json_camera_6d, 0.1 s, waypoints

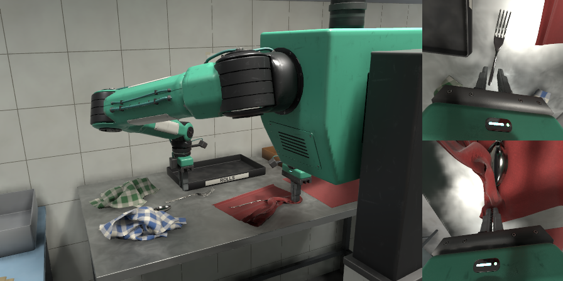R 304 207 1284, 3 96 27, -40 -23 89, 4. L -101 167 1320, 3 96 27, 39 24 -89, 22. Base. Camera 567, -3 -96 -27
{"right": {"position": [0.304, 0.207, 1.284], "rotation": [-0.917, 0.133, -0.376, -0.398, -0.233, 0.887], "gripper": 0.004}, "left": {"position": [-0.101, 0.167, 1.320], "rotation": [0.921, -0.135, 0.366, 0.389, 0.241, -0.889], "gripper": 0.022}, "base": [0.000, 0.000, 0.000]}

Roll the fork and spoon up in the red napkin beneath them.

{"right": {"position": [0.304, 0.208, 1.284], "rotation": [-0.920, 0.134, -0.369, -0.391, -0.232, 0.891], "gripper": 0.007}, "left": {"position": [-0.097, 0.167, 1.320], "rotation": [0.921, -0.132, 0.368, 0.390, 0.240, -0.889], "gripper": 0.022}, "base": [0.000, 0.000, 0.000]}
